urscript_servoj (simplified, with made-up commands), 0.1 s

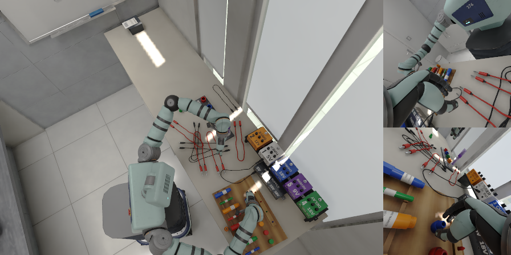R joints 83 50 -46 85 116 -83 -1, 620 -97 44, 0 0 -100, 31 95 0, 27, tips 13 20 105, 18 59 105, 3 59 105. L joints 135 77 -110 95 -51 83 80, 519 185 162, 0 0 -100, 25 97 0, 21, tips 13 -23 104, 18 -56 105, 3 -56 105. Torso joints 110. Base. Camera 384 -283 1509, 0 43 -90, 98 -18 -8
right: servoj([1.4472, 0.8804, -0.8034, 1.4892, 2.0183, -1.4502, -0.0176])
right: rq_move(170)
right: set_thumb([0.013, 0.020, 0.105])
right: set_index([0.018, 0.059, 0.105])
right: set_middle([0.003, 0.059, 0.105])
left: servoj([2.3612, 1.3397, -1.9251, 1.6521, -0.8912, 1.4533, 1.4015])
left: rq_move(190)
left: set_thumb([0.013, -0.023, 0.104])
left: set_index([0.018, -0.056, 0.105])
left: set_middle([0.003, -0.056, 0.105])
set_torso([0.110])
set_base([0.000, 0.000, 0.0000])

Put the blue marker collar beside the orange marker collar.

right: servoj([1.4397, 0.8760, -0.8036, 1.4852, 2.0115, -1.4440, -0.0252])
right: rq_move(204)
right: set_thumb([0.013, 0.026, 0.105])
right: set_index([0.018, 0.054, 0.105])
right: set_middle([0.004, 0.054, 0.105])
left: rq_move(189)
left: set_thumb([0.013, -0.022, 0.105])
set_base([0.000, 0.000, 0.0003])
